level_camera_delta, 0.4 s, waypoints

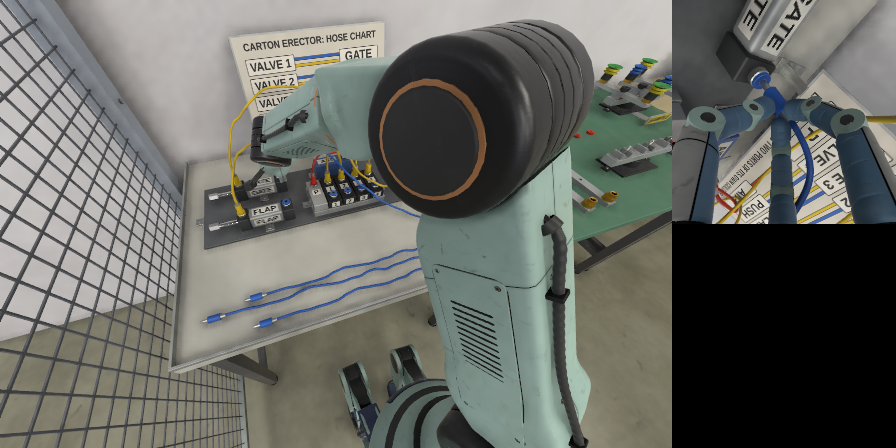R -166 439 546, -21 71 67, -34 -70 64, 9, tips 0 -18 147, 10 3 145, -9 2 145. Base. Head -17 53. Camera 553, 0 80 60, 100 0 0

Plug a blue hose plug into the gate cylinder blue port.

R501510498500500500491i489498495m511499495 B500500500
